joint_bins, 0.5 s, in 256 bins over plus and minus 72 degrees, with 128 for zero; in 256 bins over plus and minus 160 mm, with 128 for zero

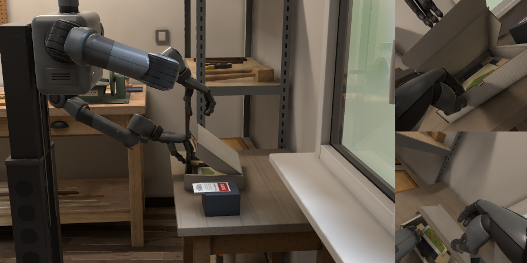R joints 69 32 -83 118 32 -83 91, 468 98 256, 0 -1 -100, 97 25 0, 42, tips 17 17 124, 26 76 125, 6 76 125, -15 76 121. L joints -30 18 -29 105 -60 -26 73, 420 165 50, 39 1 -92, -92 -2 -39, 0, tips 17 -39 123, 24 -54 124, 6 -55 125, -14 -57 121. Torso joints 809. Base. Camera 446 -1736 699, 1 96 -27, 100 -1 0

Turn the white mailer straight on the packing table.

128 128 128 128 128 128 128 112 128 128 128 128 128 128 128 128 128 128 128 128 126 123 126 127 116 121 137 1 128 128 128 128 128 128 128 128 128 128 128 128 128 128 128 128
